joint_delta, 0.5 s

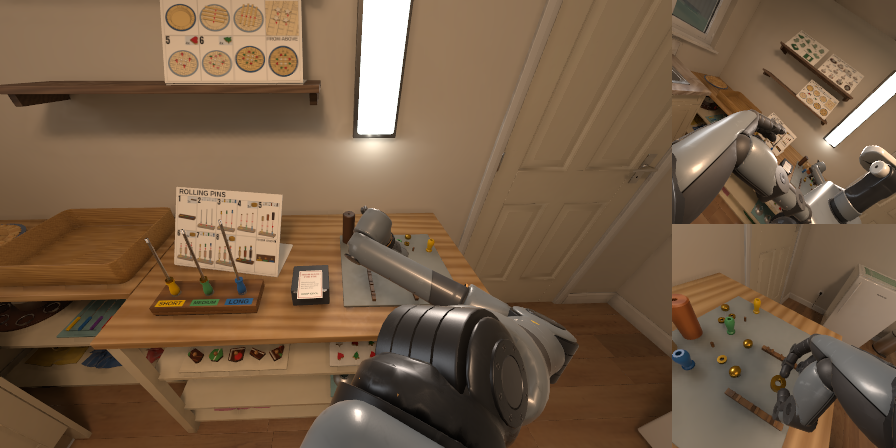R joints -40 44 32 122 27 -106 138, 219 -646 136, 30 -15 -94, -81 -56 -17, 6, tips 17 29 108, 25 59 109, 6 45 63, -14 43 56. L joints 16 59 68 114 -39 102 -105, 169 294 632, -27 -93 -24, -96 28 -1, 96, tips 17 13 122, 29 -106 123, 6 -107 125, -18 -107 121. Torso joints 668. Base. Head -62 34. Camera 92 -78 662, 39 -73 -56, -88 -47 0

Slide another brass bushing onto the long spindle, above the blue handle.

R583577446565534473467494t502505497i500496498m500500500r500500501 L500499500500500500500500t500500500 B500500500 E501500
